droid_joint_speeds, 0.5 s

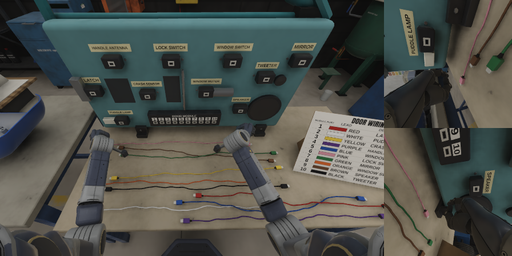R joints 24 23 -44 86 -33 -72 9, 572 -275 117, 9 -67 -74, 100 4 8, 0, tips 33 78 95, 29 110 121, 5 40 64, -10 38 59, -22 37 55. L joints 41 24 -32 74 -24 -50 -13, 562 473 77, -1 71 -71, -100 -1 0, 0, tips 32 -78 94, 29 -110 121, 5 -40 64, -10 -38 59, -22 -37 55. Torso joints 590. Base. Head 0 48. Camera 112 1 710, 67 0 -75, 0 -100 0

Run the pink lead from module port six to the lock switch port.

[0.36, 0.05, -0.45, -0.06, 0.06, -0.06, 0.09, 1.00, 0.000, 0.000, 0.000, 0.000, 0.000, 0.000, 0.000, 0.000, 0.000, 0.000, 0.000, 0.000, 0.000, 0.000, 0.000, 0.00, 0.00, 0.00, 0.00, 0.00, 0.00, 0.00, 1.00, 0.000, 0.000, 0.000, 0.000, 0.000, 0.000, 0.000, 0.000, 0.000, 0.000, 0.000, 0.000, 0.000, 0.000, 0.000, 0.001, 0.000, 0.000, 0.000, 0.00, 0.00]
